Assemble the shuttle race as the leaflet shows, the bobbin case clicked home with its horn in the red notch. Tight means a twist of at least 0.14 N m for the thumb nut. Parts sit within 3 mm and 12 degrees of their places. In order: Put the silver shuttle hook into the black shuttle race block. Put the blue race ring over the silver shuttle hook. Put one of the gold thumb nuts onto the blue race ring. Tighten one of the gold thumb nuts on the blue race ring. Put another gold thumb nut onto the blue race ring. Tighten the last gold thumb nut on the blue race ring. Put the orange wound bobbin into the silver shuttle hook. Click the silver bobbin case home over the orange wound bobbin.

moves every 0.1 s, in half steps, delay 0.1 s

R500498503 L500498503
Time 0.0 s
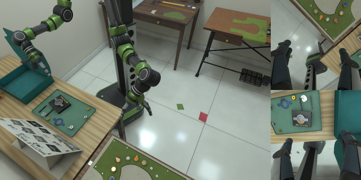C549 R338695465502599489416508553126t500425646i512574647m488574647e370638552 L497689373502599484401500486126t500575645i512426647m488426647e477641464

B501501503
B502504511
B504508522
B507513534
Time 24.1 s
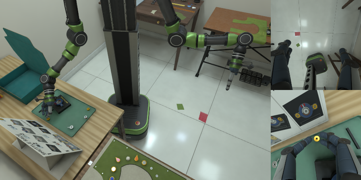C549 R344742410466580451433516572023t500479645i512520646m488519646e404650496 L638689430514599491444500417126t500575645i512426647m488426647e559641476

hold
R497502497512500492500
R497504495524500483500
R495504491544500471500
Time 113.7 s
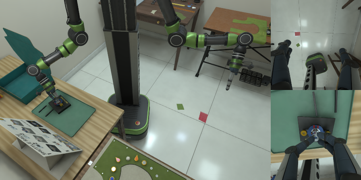C549 R355732438500600500418500557006t500488645i512511647m488512647e405650498 L638689430514599491444500417126t500575645i512426647m488426647e559641476

R502502501500496500500
R502506501500494500500
R502508501500494500500
R499510502500496500500
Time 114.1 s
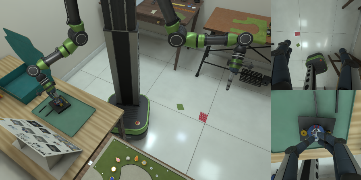C549 R355733437500600500416500555006t500488645i512511647m488512647e405650498 L638689430514599491444500417126t500575645i512426647m488426647e559641476

R499512502
R499512502
R499512502
R499512502
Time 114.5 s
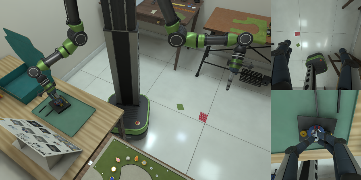C549 R355735437500600500416500554006t500488645i512511647m488512647e404650497 L638689430514599491444500417126t500575645i512426647m488426647e559641476

R497512503
R497512503
R497512503
R499512502
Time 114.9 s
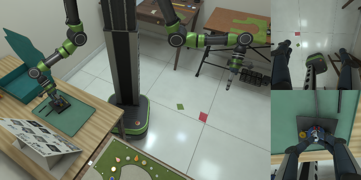C549 R355737437500600500416500554006t500488645i512511647m488512647e403650496 L638689430514599491444500417126t500575645i512426647m488426647e559641476

R499512502
R499512502
R499512502
R500512503
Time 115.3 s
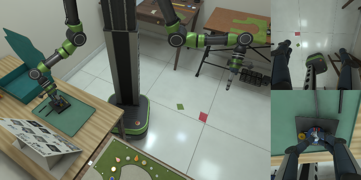C549 R355739437500600500416500554006t500488645i512511647m488512647e402650496 L638689430514599491444500417126t500575645i512426647m488426647e559641476

hold
hold
hold
R499508502t500520489i500484492m500484492
R499512502t500521489i500483492m500483492
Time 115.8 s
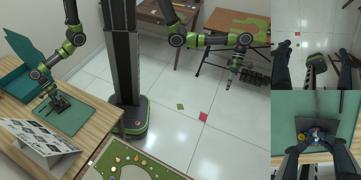C549 R355740437500600500416500554006t500488645i512512647m488512647e402650496 L639689430514599491444500417126t500575645i512426647m488426647e559641476

R500516503m500482492
R500518503
R499522504
R497524503
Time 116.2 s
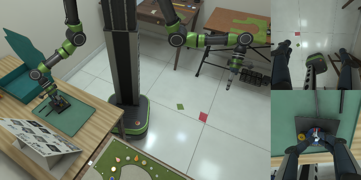C549 R355740437500600500416500554006t500489644i512512647m488513647e402649495 L639689430513599491444500417126t500575645i512426647m488426647e558641476

R499524502
hold
hold
hold
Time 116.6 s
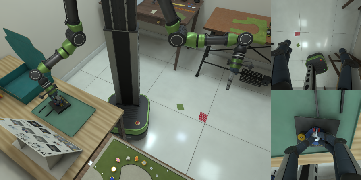C549 R355740437500600500416500554006t500489644i512512647m488513647e401649495 L639689431513599491444500417126t500575645i512426647m488426647e558641476

R499514502
R500504503
R499500502
R499496502
hold
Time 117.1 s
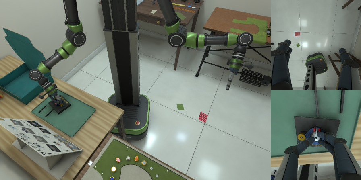C549 R355740437500600500416500554006t500489644i512512647m488513647e402650496 L638689430514599491444500417126t500575645i512426647m488426647e558641476

R500496503
hold
hold
hold
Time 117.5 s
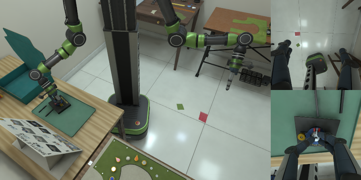C549 R355740437500600500416500554006t500489644i512512647m488513647e402650496 L638689430514599491444500417126t500575645i512426647m488426647e559641476

R499500502
hold
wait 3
Rt500515492i500486493m500486493
Rt500503498i500497497m500496497
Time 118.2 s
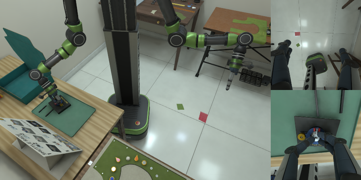C549 R355740437500600500416500554006t500489644i512512647m488513647e402650496 L638689430514599491444500417126t500575645i512426647m488426647e559641476

Rt500492501i500506500m500505500
Rt500490501i500508500m500508500
Rt500488502i500509501m500509501
Rt500494501m500505500
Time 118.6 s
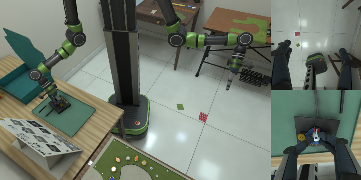C549 R355740437500600500416500554018t500482645i512517646m488517647e402650496 L638689430514599491444500417126t500575645i512426647m488426647e559641476

Ri500502500
R500498503t500498500i500503500m500502500
R503486500497500500500t500490500i500510500m500511500
R505468497495500503500t500481500i500519500m500519500
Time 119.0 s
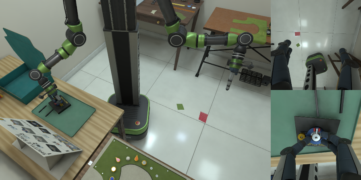C549 R355740437500600500416500554030t500476646i512523647m488523647e402650496 L638689430514599491444500417126t500575645i512426647m488426647e559641476

R515448484484500507500t500481500i500518500m500519500
R525430472473500514500t500486500
R539414457462500518500t500494500
R547400448454500522500i500503500
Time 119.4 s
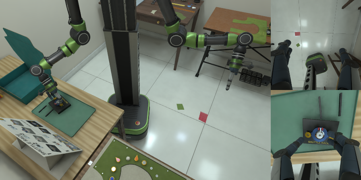C549 R359729433493599488416501554065t500458646i512540647m488541647e411650503 L638689430514599491444500417126t500575645i512426647m488426647e559641476

R548400446451500522500
R544408448454500522500
R535426459462500518500
R526444467470500515500
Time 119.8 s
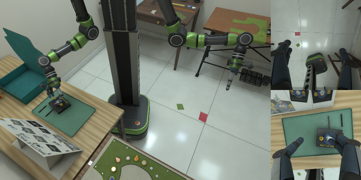C549 R366713423481591463416504553067t500457646i512541647m488541647e422649514 L639689430514599491444500417126t500575645i512426647m488426647e559641476

R515466481481500508500
R506482489
R501494498
hold
